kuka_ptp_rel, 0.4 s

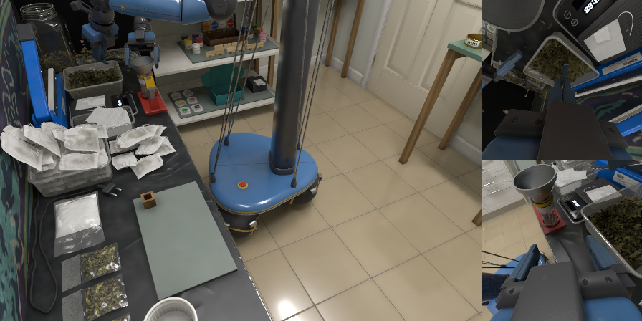R joints -9 11 58 61 -73 -105, 457 33 72, -3 85 -53, 100 3 1, 94. L joints -2 7 92 17 -76 143, 565 137 152, 38 -30 -88, 62 79 0, 6. Torso joints 776. Base. Camera 164 1178 595, -5 -75 -66, -100 6 1

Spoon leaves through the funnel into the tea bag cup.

R: PTP_REL {A1 -0.01, A2 -0.02, A3 0.05, A4 -0.01, A5 0.00, A6 0.02}
L: PTP_REL {A1 5.62, A2 -10.77, A3 17.50, A4 2.30, A5 -10.34, A6 -7.43}
L: GRIP(0.0)
